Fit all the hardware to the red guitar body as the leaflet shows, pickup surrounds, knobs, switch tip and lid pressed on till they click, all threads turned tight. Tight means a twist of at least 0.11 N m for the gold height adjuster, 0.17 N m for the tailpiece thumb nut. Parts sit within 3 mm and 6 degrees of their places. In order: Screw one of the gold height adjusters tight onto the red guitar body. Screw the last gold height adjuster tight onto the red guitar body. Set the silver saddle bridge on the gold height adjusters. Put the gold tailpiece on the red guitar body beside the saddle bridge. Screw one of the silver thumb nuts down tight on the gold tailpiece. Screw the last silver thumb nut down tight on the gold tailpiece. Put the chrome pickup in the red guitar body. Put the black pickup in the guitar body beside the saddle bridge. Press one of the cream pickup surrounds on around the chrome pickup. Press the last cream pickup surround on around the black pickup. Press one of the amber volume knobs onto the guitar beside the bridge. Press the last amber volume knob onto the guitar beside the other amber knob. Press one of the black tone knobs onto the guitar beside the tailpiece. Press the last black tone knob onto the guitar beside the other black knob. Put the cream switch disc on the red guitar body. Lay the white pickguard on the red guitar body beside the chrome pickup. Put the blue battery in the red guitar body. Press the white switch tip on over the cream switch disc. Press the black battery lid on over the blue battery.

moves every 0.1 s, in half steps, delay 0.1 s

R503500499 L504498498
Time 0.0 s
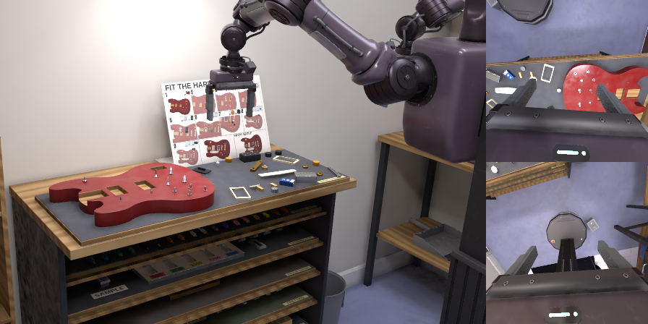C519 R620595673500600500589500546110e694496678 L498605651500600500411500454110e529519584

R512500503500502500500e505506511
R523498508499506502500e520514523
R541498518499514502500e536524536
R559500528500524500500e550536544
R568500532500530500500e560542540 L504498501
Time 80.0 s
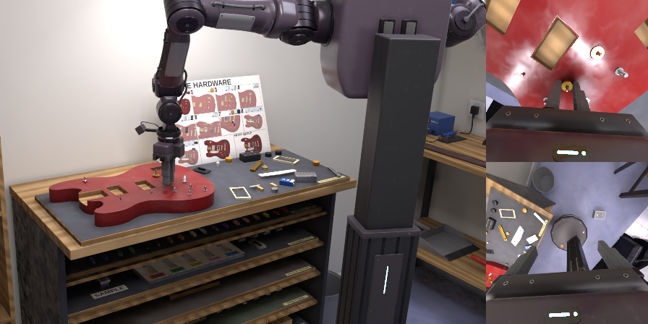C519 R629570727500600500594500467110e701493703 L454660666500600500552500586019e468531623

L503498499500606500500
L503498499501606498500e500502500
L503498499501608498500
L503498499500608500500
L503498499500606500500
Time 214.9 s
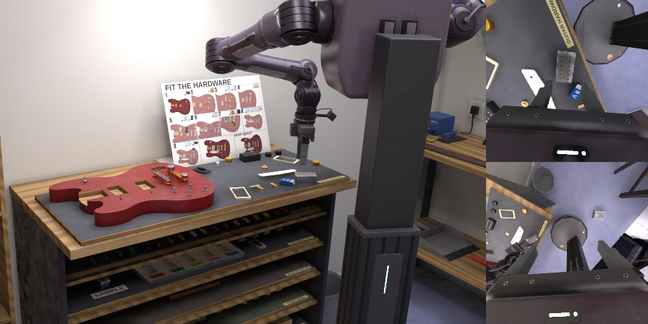C519 R630570727500600500594500467110e701494703 L560658716499600499507499400051e493569698

L512534503e519490522
L501518498e504492508
hold
L499500497
L499500497
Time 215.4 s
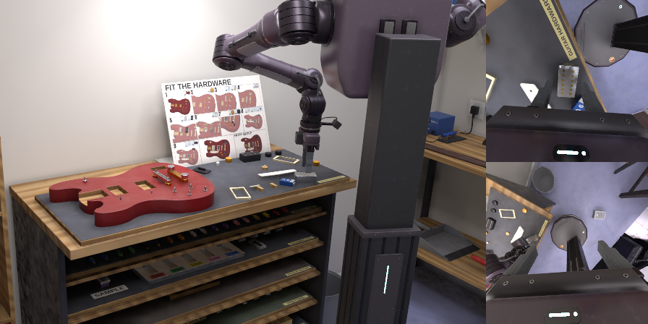C519 R629570727500600500594500467110e701494703 L562663717500600500507500400051e495567702

hold
hold
hold
L498500496
hold
hold
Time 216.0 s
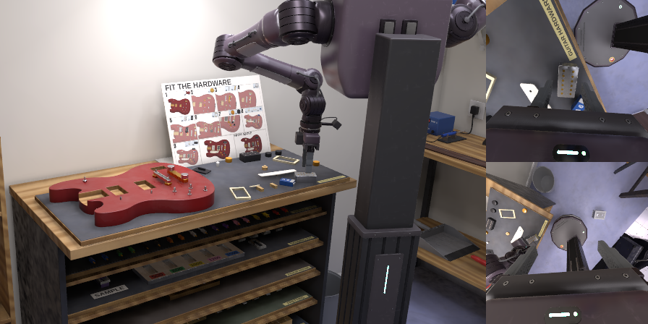C519 R629570727500600500594500467110e701494703 L562663717500600500507500400051e495568701

L498498499
hold
L499504497
L498516496
L497524498501500498500
L497524498
L497518498
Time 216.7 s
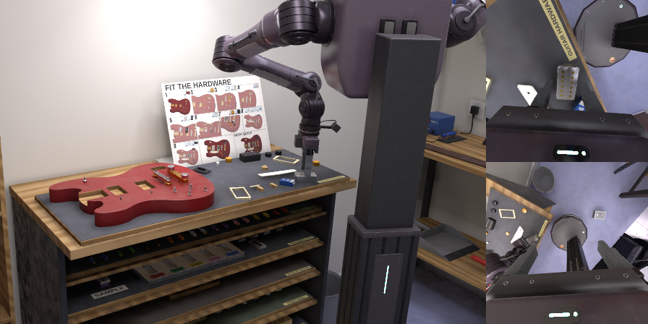C519 R629570727500600500594500467110e701494703 L561667717500600500507500400051e495569700

hold
L501500498
L501498498502500501460
L501498498500500500460
L499498497500500500460
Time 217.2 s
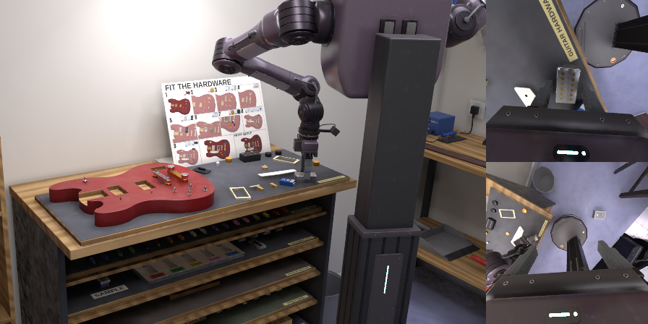C519 R629570727500600500594500467110e701494703 L561668716500600500507500400051e495570700

L498498499500500500460
L498500499500500500462
hold
hold
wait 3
L499482497
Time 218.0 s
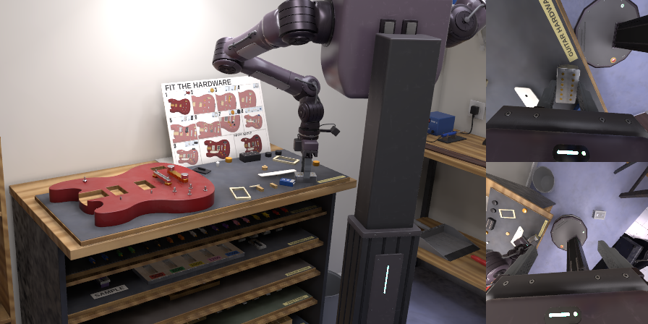C519 R629570727500600500594500467110e701494703 L561668716500600500507500400037e495570700

L498460499
L495434497
L485414490500496500500e477450506
L455416477500482500500e452446482
L422432462500466500500e424452444
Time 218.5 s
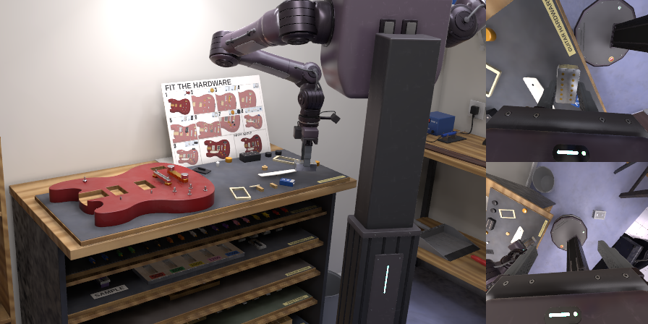C519 R630570727500600500594500467110e701494703 L559652716500600501510501400037e488560699

L400458452500456500500
L391482448500454500500
L388496448500452500500
L389498449500450500500
L389498449499450502500
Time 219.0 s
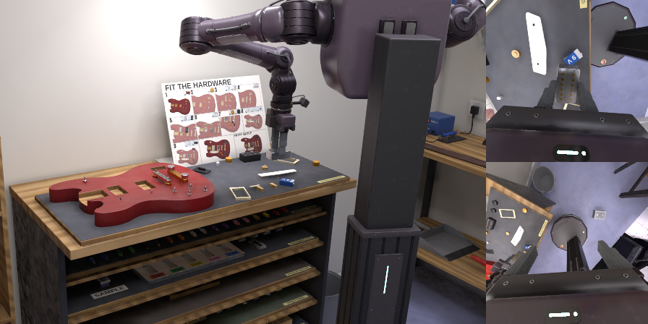C519 R629570727500600500594500467110e701494703 L530645703500600501551501414037e467550667

L391500448499452502500
L392498449500452500500
L391498448500450500500
L389498449500450500500
L389498449500452500500
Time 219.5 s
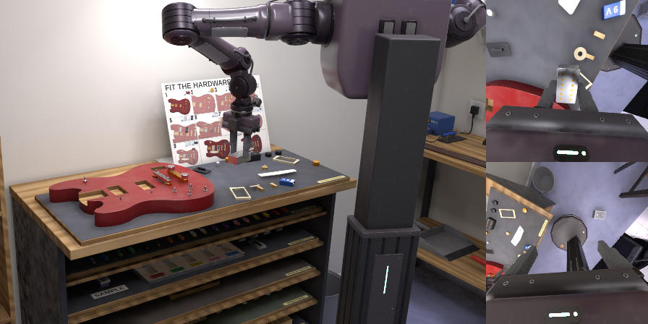C519 R629570727500600500594500467110e701494703 L500645689500600500585500447037e466538631

L392498449499452502500e524472418
L392498449501450503500
L391498450502450501500
L391498448500452500500
L392498449499452502500
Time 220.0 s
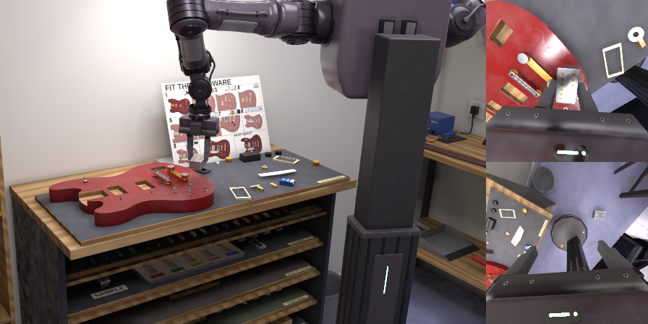C519 R629570727500600500594500467110e701493703 L469645675500600500600500491037e472531614

L391498450499452502500e508498484
L392496449500452500500e505504489
L392496449500450500500e499506502
L392498449499450502500e493508510
L396502451501454503500
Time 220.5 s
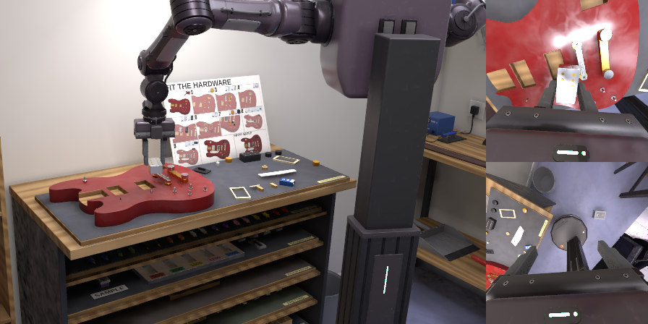C519 R629570727500600500594500467110e701494703 L438645661500600500593500538037e473532613

L410520458501466503500
L431540466499478502500
L460540480499488502500
L486532493
L499516497
